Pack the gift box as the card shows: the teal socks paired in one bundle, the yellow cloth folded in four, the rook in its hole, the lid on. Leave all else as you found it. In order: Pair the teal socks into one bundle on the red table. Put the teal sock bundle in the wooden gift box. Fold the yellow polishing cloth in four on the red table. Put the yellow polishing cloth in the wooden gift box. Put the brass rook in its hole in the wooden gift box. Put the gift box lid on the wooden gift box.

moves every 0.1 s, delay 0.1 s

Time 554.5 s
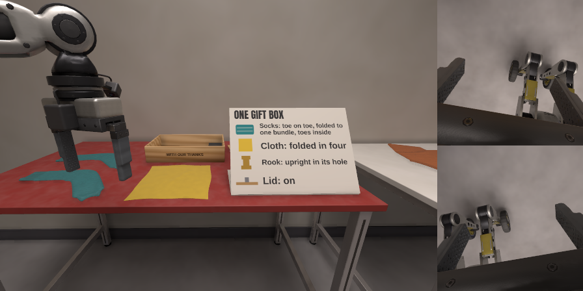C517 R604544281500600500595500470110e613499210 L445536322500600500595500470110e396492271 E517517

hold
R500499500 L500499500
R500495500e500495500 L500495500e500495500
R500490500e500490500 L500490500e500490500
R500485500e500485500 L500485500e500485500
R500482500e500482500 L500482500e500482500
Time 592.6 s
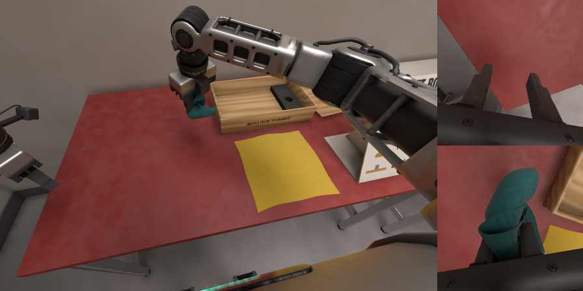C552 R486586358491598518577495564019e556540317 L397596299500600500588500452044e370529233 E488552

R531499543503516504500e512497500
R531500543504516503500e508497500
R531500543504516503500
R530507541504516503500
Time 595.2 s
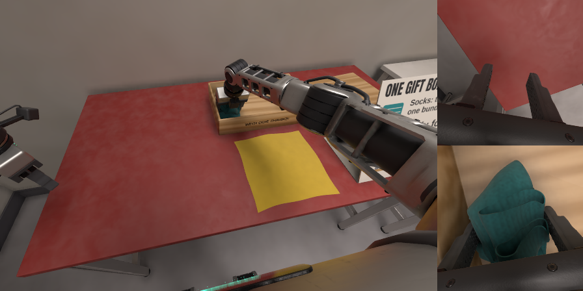C552 R511621391494594532598500520080e551553313 L399597299500600500587500451044e370529234 E488552

R502459494e525484505 L544502507500508500500
R504455491499502500500e524483504 L551503508501509500500
R510458486498507501500e527485502 L553504510501510499500
R515468482497513502500e528489499 L553504510500510499500
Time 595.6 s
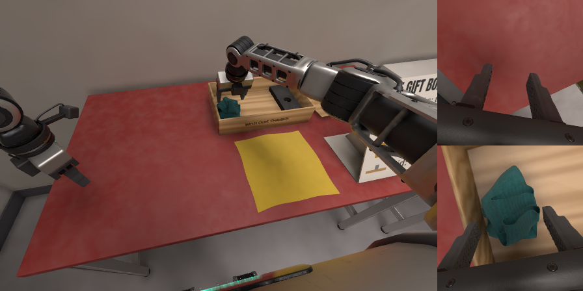C552 R513602387495595532599501515080e563547315 L420598303501600501580500439044e374531248 E488552

R519482481497516502500 L554503509500510499500
R520492481496517502500 L554504509501510499500
R520498481496518503500 L554504510501510498500
R520498481496518503500 L554503511501510498500
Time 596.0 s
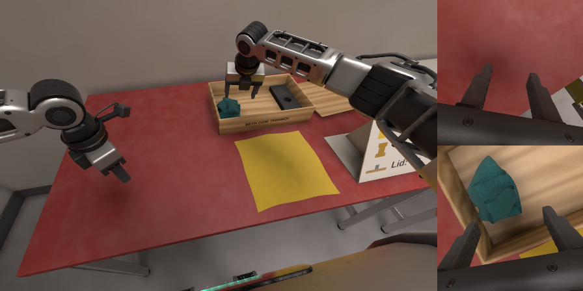C552 R521597378499596528599504490080e573546313 L444599307502600501569499428044e384534266 E488552

R520498481496518502500 L554503510501510499500e533504538
R520498481496517502500 L553503509501509499500e537503536
R520498481496517502500 L553503510501510499500e538505532
R520499480496518502497 L553504510501510499500e541507529
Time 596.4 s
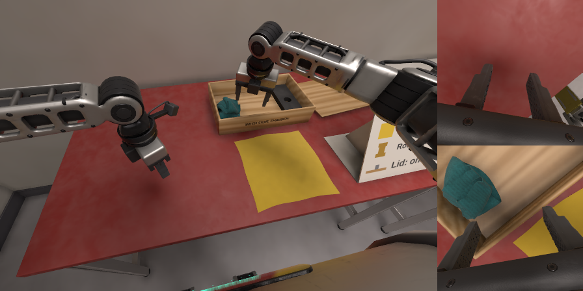C552 R530596370502597523593506464080e582546309 L467601311504600501558499418044e400536282 E488552

R522501480496518503500 L554504510501510499500e543505526
R524503480496517503500 L554503510501510498500
R526506479496517502500 L553503509501510499500
R528509479496517502500 L553504509501510499500
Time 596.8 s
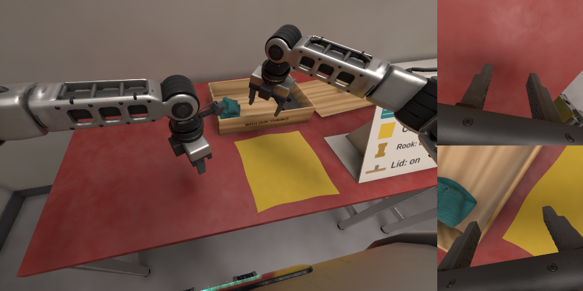C552 R540598361504598517580507440080e591548304 L491603315505600501545499411044e420539292 E488552

R532512478496517502500 L552509510501510499500
R534515477496518502485 L551514510501510499500
R536518477496518503500 L548521510501510499500e550509503
R537519477496517503493 L544526510501510498500
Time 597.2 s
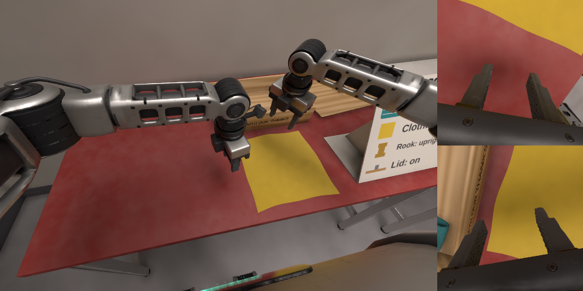C552 R554604351504599510560506420062e603548294 L513609319506600501531499405044e442543295 E488552

R537520477496517502500 L535526508501509498500
R537520476496517502493 L524521506501506499500
R537519476496517502500 L512512504501503500500
R536518477496517502496 L503505501501501500500
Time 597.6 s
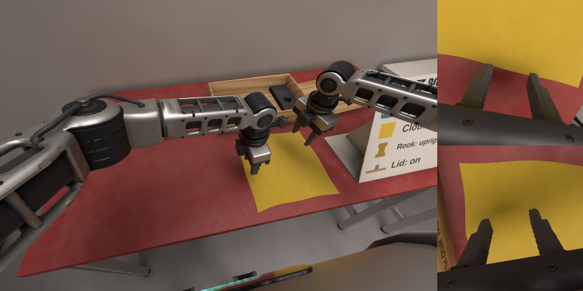C552 R571612340502600504537503407048e613546282 L525617321508600501521499402044e456548292 E488552

R530516481497514502500
R522512486498510501500
R512506493499506501500
R504502498
